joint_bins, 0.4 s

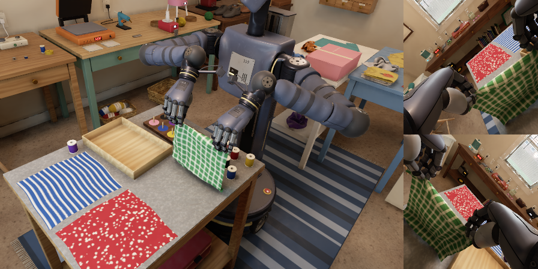R joints 88 11 -72 98 50 -86 60, 549 88 988, 13 5 -99, 92 36 14, 0, tips 17 47 120, 22 59 125, 4 55 123, -12 54 122, -27 56 109. L joints 81 65 -63 120 62 -78 49, 543 263 988, 15 -1 -99, -99 7 -16, 0, tips 17 -45 121, 21 -59 125, 4 -57 124, -12 -53 122, -28 -55 109. Torso joints 573. Base. Camera 1101 669 1525, -61 -53 -59, -69 72 7

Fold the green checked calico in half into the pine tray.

123 127 119 105 124 150 116 0 128 128 128 128 128 128 128 128 128 128 128 128 128 128 128 124 117 116 105 117 145 122 0 128 128 128 128 128 128 128 128 128 128 128 128 128 128 128 126 128 128 128
